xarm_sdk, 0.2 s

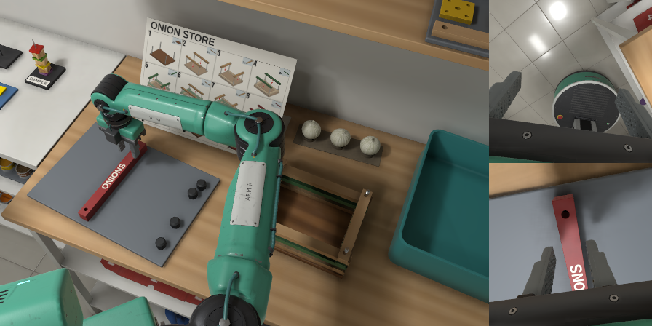R 687 -224 65, -1 -1 -100, -78 -62 1, 36. L 646 252 211, 0 0 -100, 0 -100 0, 110. Base. Camera -114 -180 1060, 52 -25 -81, -40 -91 2
right.set_servo_cartesian([687.2, -224.0, 65.3, 179.5, 0.0, -51.7])
right.set_gripper_position(278)
left.set_servo_cartesian([645.8, 251.9, 211.1, -180.0, 0.1, 0.0])
left.set_gripper_position(850)
base.move(0.0, 0.0, 0.0)

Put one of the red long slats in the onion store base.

right.set_servo_cartesian([682.8, -219.5, 60.3, 179.5, 0.0, -51.7])
left.set_servo_cartesian([645.8, 251.9, 211.0, -180.0, 0.1, 0.0])
base.move(0.0, -0.2, 0.0)
